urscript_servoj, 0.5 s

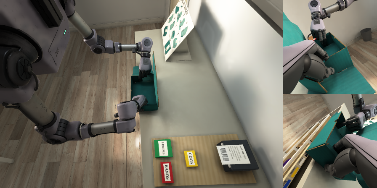R joints -13 7 107 -137 73 84, 360 -110 833, 35 -4 -94, 6 100 -2, 5, tips 15 38 123, 21 59 124, 5 58 124, -12 43 55, -28 40 51. L joints 7 11 75 -116 98 87, 366 118 832, -20 -28 -94, 4 95 -30, 0, tips 14 -44 123, 21 -56 126, 5 -44 63, -12 -43 56, -28 -41 51. Torso joints 672. Base. Camera 389 -488 1559, -3 55 -83, 99 -6 -8
servoj([-0.2274, 0.1253, 1.8697, -2.3990, 1.2820, 1.4744]) # right
rq_move(241) # right
set_thumb([0.015, 0.038, 0.123]) # right
set_index([0.021, 0.059, 0.124]) # right
set_middle([0.005, 0.058, 0.124]) # right
set_ring([-0.012, 0.043, 0.055]) # right
set_little([-0.028, 0.040, 0.051]) # right
servoj([0.1261, 0.1890, 1.3023, -2.0255, 1.7160, 1.5232]) # left
rq_move(255) # left
set_thumb([0.014, -0.044, 0.123]) # left
set_index([0.021, -0.056, 0.126]) # left
set_middle([0.005, -0.044, 0.063]) # left
set_ring([-0.012, -0.043, 0.056]) # left
set_little([-0.028, -0.041, 0.051]) # left
set_torso([0.672])
set_base([0.000, 0.000, 0.0000])

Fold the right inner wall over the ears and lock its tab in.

servoj([-0.2278, 0.1360, 1.8626, -2.3724, 1.2778, 1.4860]) # right
rq_move(255) # right
set_thumb([0.016, 0.043, 0.122]) # right
set_index([0.022, 0.059, 0.125]) # right
set_middle([0.005, 0.055, 0.123]) # right
set_ring([-0.012, 0.043, 0.057]) # right
servoj([0.1252, 0.1891, 1.2946, -2.0277, 1.7214, 1.5173]) # left
set_thumb([0.019, -0.066, 0.113]) # left
set_index([0.019, -0.031, 0.113]) # left
set_base([0.000, 0.000, -0.0001])
